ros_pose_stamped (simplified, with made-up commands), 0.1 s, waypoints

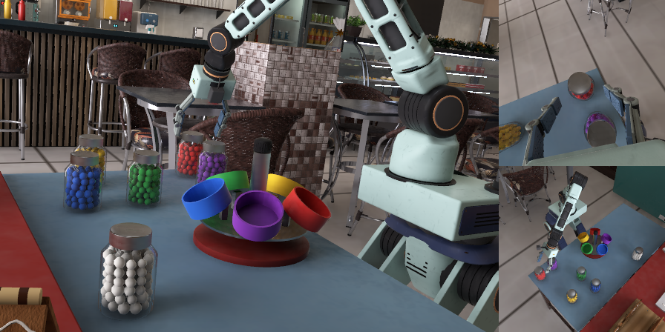R 325 -491 134, -6 -50 -87, -99 11 1, 98. Base. Camera 941 788 383, -51 -83 -23, -86 50 11
pose: {position: {x: 0.3246, y: -0.4912, z: 0.1341}, orientation: {x: 0.644, y: -0.720, z: 0.169, w: 0.196}}
gripper: {position: 0.0980}
base: {forward: 0.0000, left: 0.0000, turn_left: 0.000}

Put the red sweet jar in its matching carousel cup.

pose: {position: {x: 0.3218, y: -0.5157, z: 0.0910}, orientation: {x: 0.638, y: -0.726, z: 0.167, w: 0.196}}
base: {forward: 0.0000, left: -0.0002, turn_left: 0.000}
